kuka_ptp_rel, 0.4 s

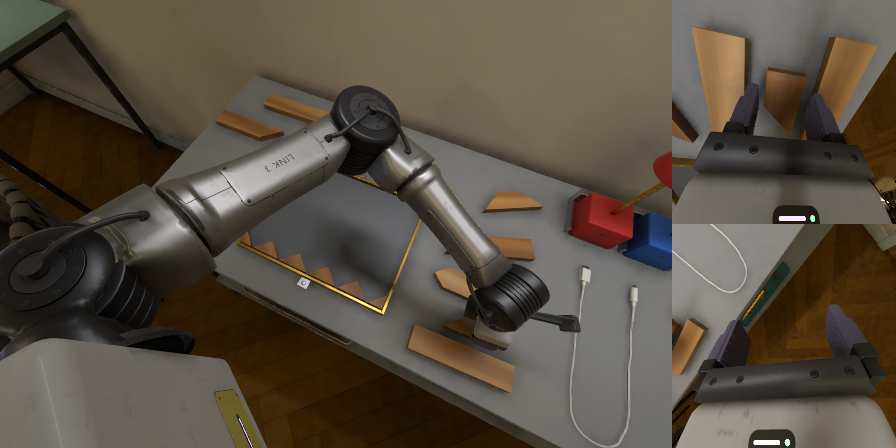R joints 20 78 -27 135 -127 78 61, 416 -385 165, 48 -7 -88, -16 -99 0, 94. L joints 81 15 -105 97 -109 61 30, 482 -44 50, 13 -22 -97, -85 -52 0, 57. Torso joints 282. Base. Head 56 63. Camera 195 52 650, 25 37 -89, 83 -56 0

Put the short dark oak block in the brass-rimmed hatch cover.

R: PTP_REL {A1 0.07, A2 -0.10, A3 -0.02, A4 -0.03, A5 -0.03, A6 0.08, A7 -0.03}
L: PTP_REL {A1 -1.61, A2 -0.85, A3 -0.58, A4 -2.26, A5 -1.02, A6 -1.13, A7 -0.77}
